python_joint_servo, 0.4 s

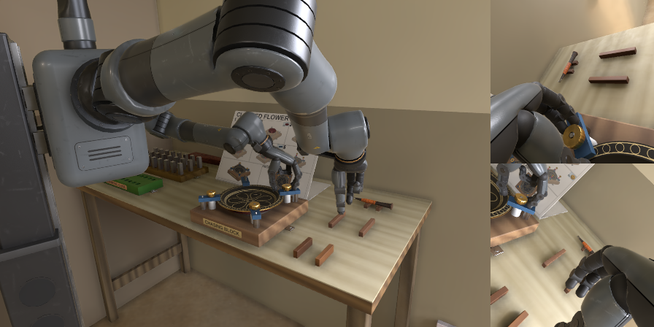R joints 70 96 -94 124 74 -25 18, 528 -281 143, 0 -1 -100, 82 57 0, 44, tips 16 16 123, 26 77 124, 6 77 125, -13 40 66. L joints 47 37 -66 107 26 -68 60, 560 -12 96, 0 0 -100, -94 35 0, 44, tips 17 -16 124, 26 -77 124, 6 -77 124, -13 -40 67. Torso joints 685. Base. Camera -27 -775 469, 48 82 -29, 85 -52 -4
right.servo_j([1.222, 1.680, -1.634, 2.172, 1.286, -0.436, 0.309])
right.gripper.move(0.044)
right.move_thumb(0.016, 0.016, 0.123)
right.move_index(0.026, 0.077, 0.124)
right.move_middle(0.006, 0.077, 0.125)
right.move_ring(-0.013, 0.040, 0.066)
left.servo_j([0.819, 0.651, -1.157, 1.873, 0.449, -1.187, 1.047])
left.gripper.move(0.044)
left.move_thumb(0.017, -0.016, 0.124)
left.move_index(0.026, -0.077, 0.124)
left.move_middle(0.006, -0.077, 0.124)
left.move_ring(-0.013, -0.040, 0.067)
torso.move(0.685)
base.move(0.000, 0.000, 0.000)

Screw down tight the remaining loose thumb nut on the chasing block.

right.servo_j([1.223, 1.681, -1.634, 2.170, 1.297, -0.436, 0.298])
right.move_thumb(0.016, 0.016, 0.124)
right.move_middle(0.006, 0.077, 0.124)
right.move_ring(-0.013, 0.041, 0.066)
left.servo_j([0.811, 0.617, -1.159, 1.854, 0.407, -1.249, 1.125])
left.move_thumb(0.017, -0.016, 0.123)
left.move_index(0.026, -0.078, 0.125)
left.move_middle(0.006, -0.077, 0.125)
